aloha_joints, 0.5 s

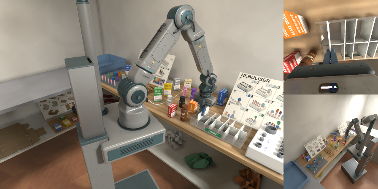R joints -3 34 -9 121 11 26 -34, 481 -35 879, -1 0 -100, 33 -95 0, 2. Torso joints 555. Base. Camera -185 -644 1450, 37 81 -46, 91 -42 -2
[-0.045, 0.585, -0.154, 2.119, 0.196, 0.457, -0.593, 0.02, 0.555, 0.000, 0.000, 0.000]

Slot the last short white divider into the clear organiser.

[-0.021, 0.659, -0.125, 2.116, 0.212, 0.383, -0.609, 0.00, 0.555, 0.000, 0.000, 0.000]
